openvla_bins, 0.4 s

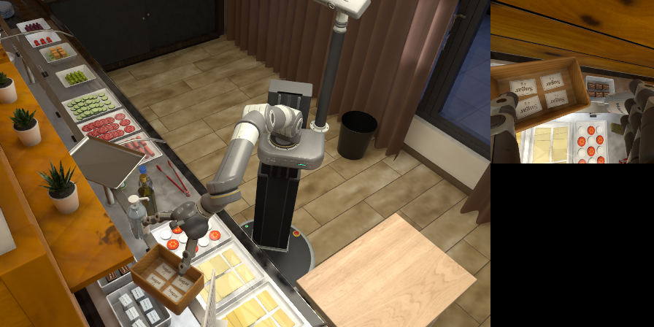R -234 245 1287, -63 62 46, -53 -78 32, 152, tips 0 -92 176, 30 90 178, 0 90 178, -30 90 178. Camera 2512, 4 -71 -70

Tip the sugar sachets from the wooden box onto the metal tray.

132 146 148 134 129 138 255 128 128 128 128 128 128 128 128 128 128 128 128
